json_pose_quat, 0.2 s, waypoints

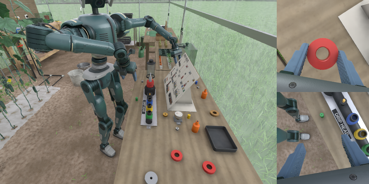R 382 -174 253, -6 43 -90, 99 16 0, 66. L 504 480 126, 41 -15 -90, -35 -94 0, 52. Base. Camera 790 -781 648, -41 72 -56, 87 49 -1
{"right": {"position": [0.382, -0.174, 0.253], "rotation": [0.167, -0.632, -0.743, -0.145], "gripper": 0.066}, "left": {"position": [0.504, 0.480, 0.126], "rotation": [0.040, 0.959, -0.175, 0.220], "gripper": 0.052}, "base": [0.000, 0.000, 0.000]}

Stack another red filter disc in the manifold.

{"right": {"position": [0.381, -0.174, 0.253], "rotation": [0.166, -0.632, -0.743, -0.146]}, "left": {"position": [0.480, 0.438, 0.169], "rotation": [0.051, 0.948, -0.225, 0.217], "gripper": 0.047}}
